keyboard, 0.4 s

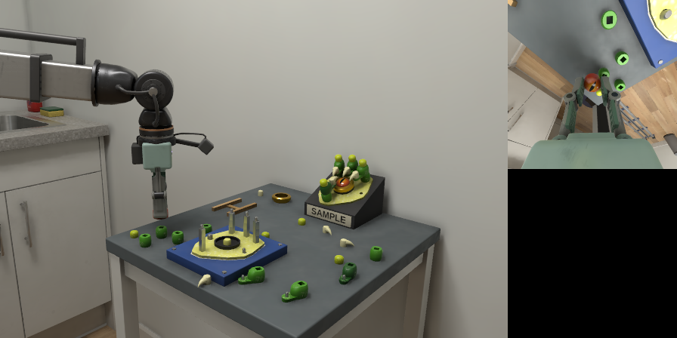R -180 312 849, 0 100 0, 17 0 -99, 28. Base. Camera 366, 0 27 96, 100 -1 0

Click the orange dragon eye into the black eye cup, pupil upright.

> d61 r9 s46 q31 x10
